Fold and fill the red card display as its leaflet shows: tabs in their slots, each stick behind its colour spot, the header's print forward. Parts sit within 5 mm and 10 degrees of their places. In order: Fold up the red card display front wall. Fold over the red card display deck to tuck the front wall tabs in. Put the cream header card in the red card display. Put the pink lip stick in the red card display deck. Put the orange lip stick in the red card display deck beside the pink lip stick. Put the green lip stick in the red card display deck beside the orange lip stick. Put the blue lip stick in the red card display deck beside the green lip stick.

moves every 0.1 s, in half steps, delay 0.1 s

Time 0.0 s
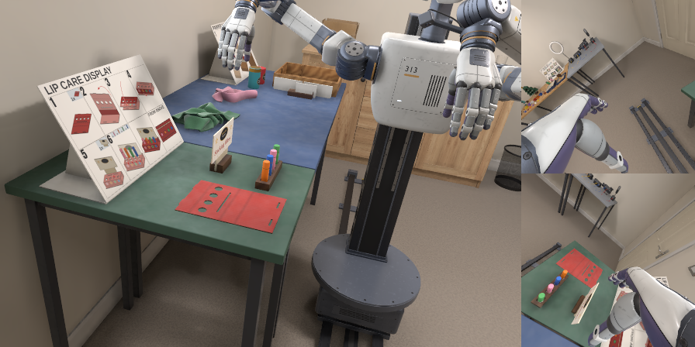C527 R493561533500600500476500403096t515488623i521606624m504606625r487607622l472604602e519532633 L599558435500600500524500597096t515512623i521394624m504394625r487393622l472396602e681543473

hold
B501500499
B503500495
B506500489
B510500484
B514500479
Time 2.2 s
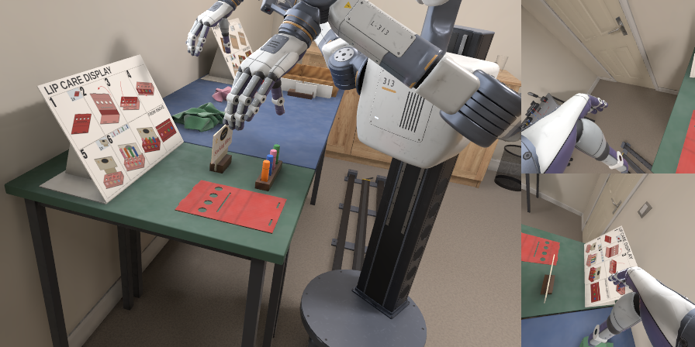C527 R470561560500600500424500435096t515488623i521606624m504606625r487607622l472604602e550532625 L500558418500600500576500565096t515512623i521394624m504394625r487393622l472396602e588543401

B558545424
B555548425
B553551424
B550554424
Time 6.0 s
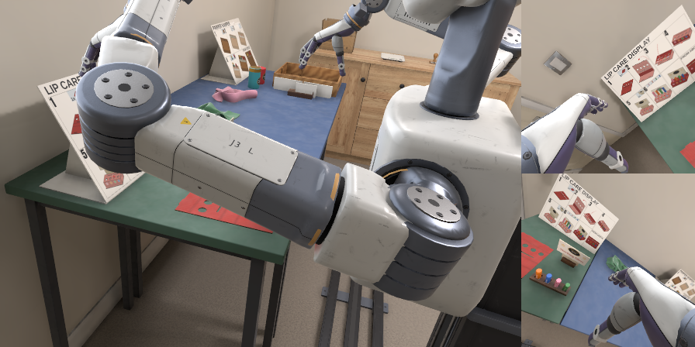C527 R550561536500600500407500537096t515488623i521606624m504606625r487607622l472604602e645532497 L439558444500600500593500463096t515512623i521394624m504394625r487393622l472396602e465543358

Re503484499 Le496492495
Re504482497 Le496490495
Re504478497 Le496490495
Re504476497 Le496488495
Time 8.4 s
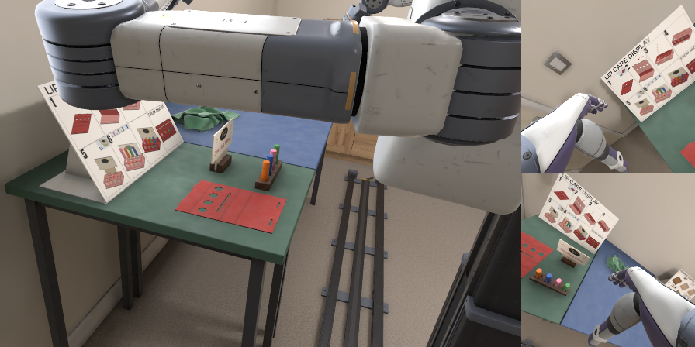C527 R550562536500600500407500537096t515488623i521606624m504606625r487607622l472604602e645491499 L439559444500600500593500463096t515512623i521394624m504394625r487393622l472396602e462522351

Re490460510 Le501478498
R500498500e490464510 Le501480498
Re492466511 Le503480499
Re491466513 Le503480499
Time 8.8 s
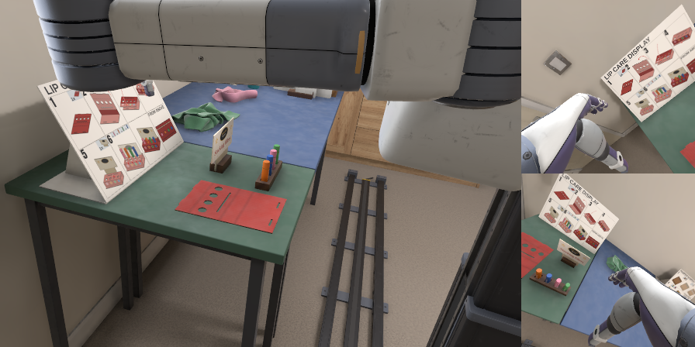C527 R550562536500600500407500537096t515488623i521606624m504606625r487607622l472604602e644483501 L439559444500600500593500463096t515512623i521394624m504394625r487393622l472396602e462518351

Re490470510 L500498500e503482499
Re491476509 Le501486498
Re494484506 Le501490498
Re494486506 Le503490499
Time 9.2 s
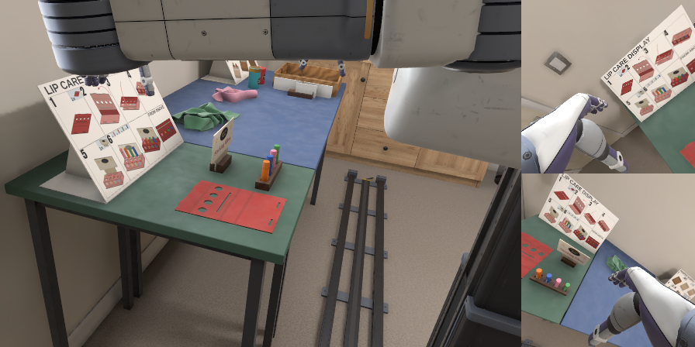C527 R550562536500600500407500537096t515488623i521606624m504606625r487607622l472604602e642477503 L439559444500600500593500463096t515512623i521394624m504394625r487393622l472396602e463514351

hold
R500498500
Re499494502 Le500496500
hold
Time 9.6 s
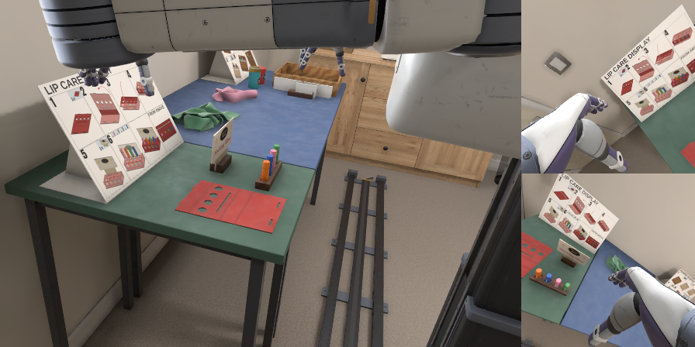C527 R550562536500600500407500537096t515488623i521606624m504606625r487607622l472604602e641475504 L439559444500600500593500463096t515512623i521394624m504394625r487393622l472396602e463513351

hold
hold
hold
Lt510499500i501494497m500493499r499494498l499497498
Lt515499500m500486496r498487495l497496498
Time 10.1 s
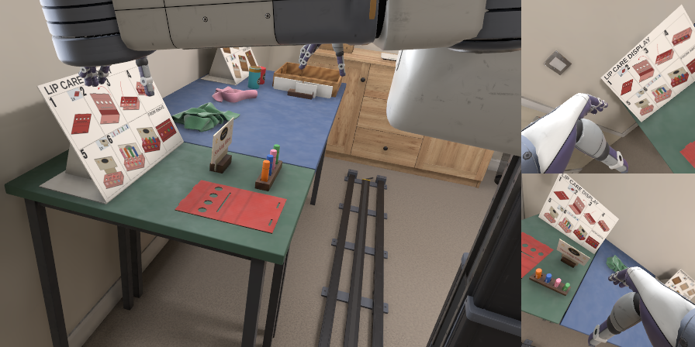C527 R550561537500600500407500537096t515488623i521606624m504606625r487607622l472604602e641474505 L439559444500600500593500463096t515512623i521394624m504394625r487393622l472396602e463513351

Li502494498m500486496r497487495l495497498
Lt509500500i502494498m501486495r498487494l496497498
Lt508500499i502494497m501487494r498488493l497497497
Lt511501498i501495497m500487493r499488492l498496497
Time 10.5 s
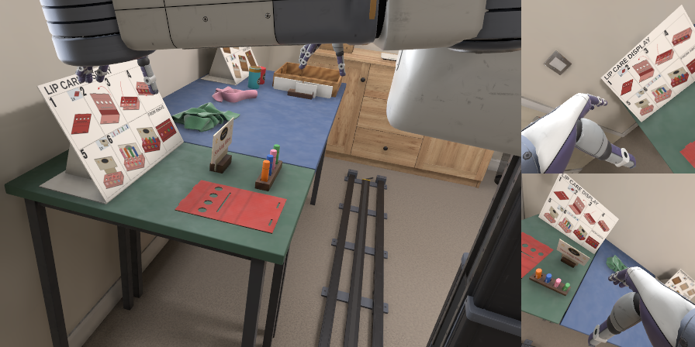C527 R550561536500600500407500537096t515488623i521606624m504606625r487607622l472604602e641474504 L439559444500600500593500463096t530511623i523388622m504377621r485378616l467392600e463513351

Lt513500497i501494497m500487492r499488491l498495496
Lt512500497m500490494r499489490l498493494
Lt511500498i501494497m500493496r499489490
Lt509499498i500495497m500495497r499493493l498495495
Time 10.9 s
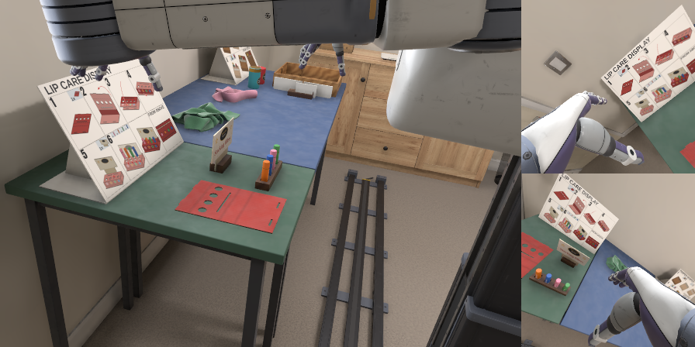C527 R550561537500600500407500537096t515488623i521606624m504606625r487607622l472604602e641474504 L439559444500600500593500463096t545512620i524385620m505361612r483362605l465386595e463513351

Lt510499497i500495497m500496497l498495494
Lt511499496i500495497m500496497l498495494
Lt510499497m500496498l499496495
Rm500499500 Lt508499497i501495497
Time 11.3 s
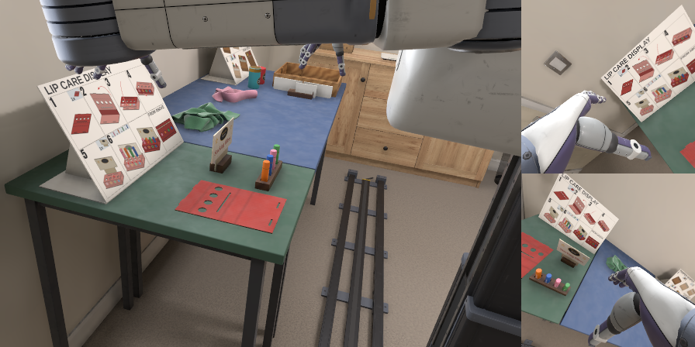C527 R550561537500600500407500537096t515488623i521606624m504606625r487607622l472604602e641474504 L439559444500600500593500463096t558511616i524381618m505355608r482355598l462379588e463513351

Ri498500500m500485500r500492501l500499501 Lt509499496i501495497m500497498
Ri496500500m500453485r500462496l502480507 Lt512498494i501495497m500496497
Ri495500500m501446465r502438471l505448498 Lt513498493i500495496m500496496
Rm502460454r502448450l507438471 Lt512497492i500495496m500497497
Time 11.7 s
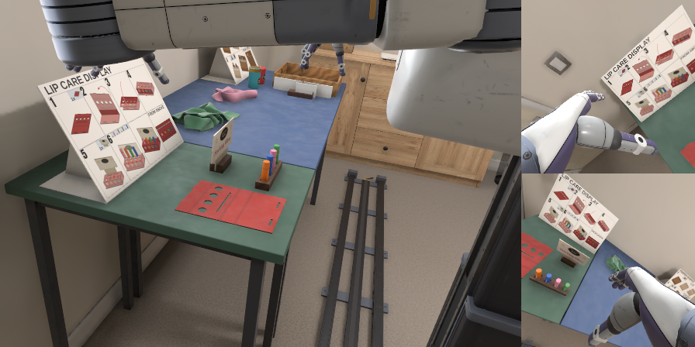C527 R550561537500600500407500537092t515488623i519606624m504584623r487592623l472598605e641474504 L439559444500600500593500463096t571509611i525375614m505350605r482355598l462377585e463513351

Ri498500500m502484466r503476452l505461452 Lt512497492i500495496
Rl502488464 Lt510497493i501494494
Rm501499495l500501484 Lt508498495i501494495
Rr500500498 Lt510497491i501493493
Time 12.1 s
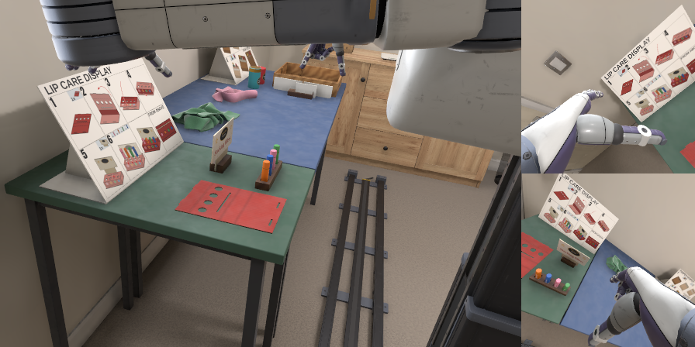C527 R550561537500600500407500537072t515488623i515605624m506544576r490540568l479538565e641474504 L439559444500600500593500463096t587505601i525368609m504347602r482355598l462377585e463513351

R488506489t500511501i500489501l500501497 L508508498500506500500t510496491i501493493
R466516466500498500500 L524522493500516500500t510496491
R444526444t500513500i500487499 L542538486502526501500t509496490i500495494
R429530430500496500500t500510496i500487488 L551548482503534499500t509496489
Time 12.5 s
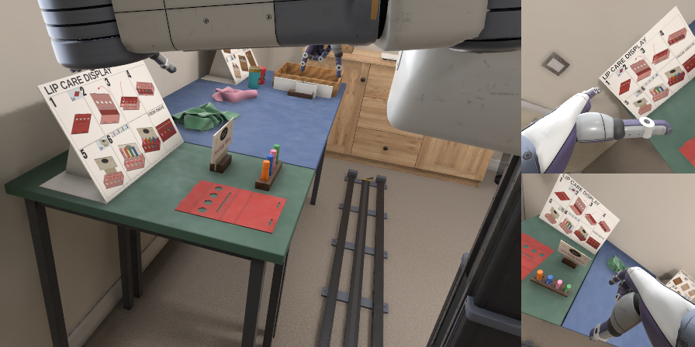C527 R547563534500600500407500536058t515497624i515596625m507544575r490540567l478539560e639475506 L441560443500600500591500459096t599501590i527360600m504347602r482355598l462377585e463514349

R421532423t500512490i500490490 L556554480503538499500t508495489
R418536421500496500500t500505493i500496492 L559554480503538499500t507495489
R419536422t500502494i500498495 L561554481503538499500t507495488
R419536422500496500500t500502496i500499500m500500499 L560554482501538498500t507495488e506520460
